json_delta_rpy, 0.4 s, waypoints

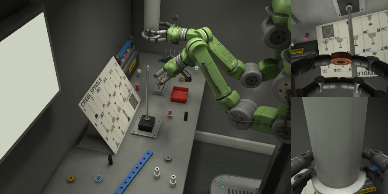R 632 -259 1176, 96 -27 -9, -27 -96 0, 65, tips 18 -43 146, 18 39 146, -18 48 146, -18 -51 146. L 558 -28 1062, 61 -24 -76, 37 93 0, 26, tips 18 23 131, 18 -19 131, -18 -7 127, -18 7 127. Base. Camera 415 1080 1812, 14 -78 -61, -98 -19 1

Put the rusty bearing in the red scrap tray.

{"right": {"position": {"x": -2.4, "y": 0.1, "z": 2.5}, "rotation": {"roll": 0.0, "pitch": -0.3, "yaw": 0.4}, "grip": 0.40, "thumb": {"thumb_x": 0.1, "thumb_y": 44.3, "thumb_z": -15.4}, "index": {"index_x": 0.0, "index_y": -60.8, "index_z": -31.8}, "middle": {"middle_x": 0.0, "middle_y": -65.1, "middle_z": -27.8}, "ring": {"ring_x": 0.0, "ring_y": 67.8, "ring_z": -26.7}}, "left": {"position": {"x": -9.0, "y": -42.2, "z": -86.5}, "rotation": {"roll": 0.1, "pitch": 0.1, "yaw": -7.9}, "grip": 0.09, "thumb": {"thumb_x": 0.0, "thumb_y": -4.5, "thumb_z": -1.8}, "index": {"index_x": 1.0, "index_y": 6.4, "index_z": -2.5}, "middle": {"middle_x": 0.0, "middle_y": -4.4, "middle_z": 2.4}, "ring": {"ring_x": 0.0, "ring_y": 4.4, "ring_z": 2.4}}, "base": {"forward": 0.8, "left": 0.0, "turn_left": 0.0}}
